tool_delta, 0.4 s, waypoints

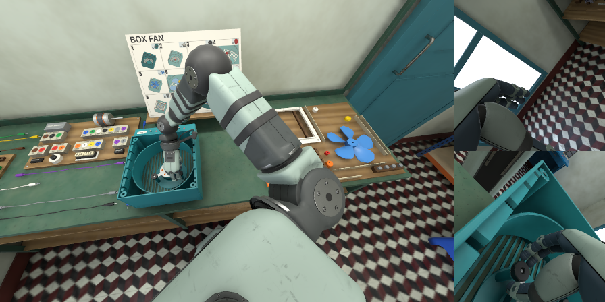R -189 575 267, -1 100 0, 0 0 -100, 31, tips 13 18 105, 20 61 105, 6 62 106, -8 34 55. L -491 471 -403, 0 100 0, 100 0 6, 81, tips 13 10 103, 18 -89 104, 3 -89 105, -11 -90 102. Base. Head -43 57. Camera 639, 0 84 54, 100 0 0

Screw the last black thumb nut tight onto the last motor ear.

R502500500500500499498t500502500i500499500m500497500r500500499 L500501499 B500500500
